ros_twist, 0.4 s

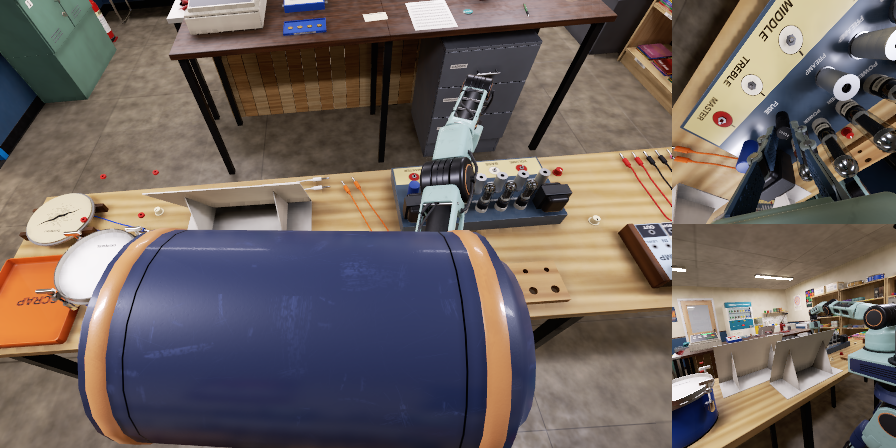R 619 -223 115, -23 13 -96, -50 -86 1, 24. Base. Camera -98 107 945, 57 2 -82, -5 -100 -6

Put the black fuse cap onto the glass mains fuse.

twist: {linear: {x: 0.000, y: 0.000, z: -0.025}, angular: {x: 0.00, y: 0.00, z: 0.00}}
gripper: {position: 0.016}
cmd_vel: {linear: {x: 0.000, y: 0.000}, angular: {z: 0.000}}
